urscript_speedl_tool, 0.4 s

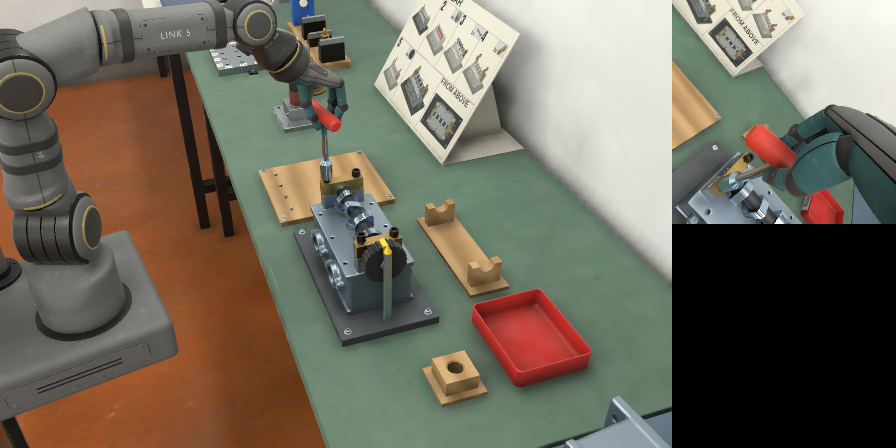R -41 535 1018, 1 100 -1, 92 -1 39, 4, tips 13 30 104, 20 47 106, 5 46 105. Base. Camera 784, -2 59 81, 100 4 0

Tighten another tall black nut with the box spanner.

speedl(in_tool([0.000, 0.000, 0.002, 0.00, 0.00, 0.00]), a=5)
rq_move(233)
set_thumb([-0.003, -0.018, 0.005])
set_index([0.002, 0.015, 0.005])
set_middle([0.001, 0.010, 0.002])
set_base([0.000, 0.000, 0.000])
